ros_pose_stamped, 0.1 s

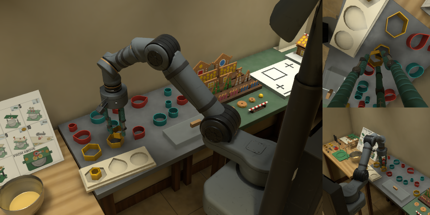R 616 141 85, 0 1 -100, 49 87 0, 45. Base. Camera -233 677 944, 59 -53 -61, -68 -73 -2
pose: {position: {x: 0.6160, y: 0.1410, z: 0.0850}, orientation: {x: -0.252, y: -0.968, z: -0.002, w: 0.003}}
gripper: {position: 0.0450}
base: {forward: 0.0000, left: 0.0000, turn_left: 0.000}

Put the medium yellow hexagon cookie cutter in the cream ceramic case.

pose: {position: {x: 0.5906, y: 0.1956, z: 0.0864}, orientation: {x: -0.217, y: -0.976, z: -0.002, w: 0.004}}
gripper: {position: 0.0421}
base: {forward: -0.0001, left: -0.0002, turn_left: 0.000}
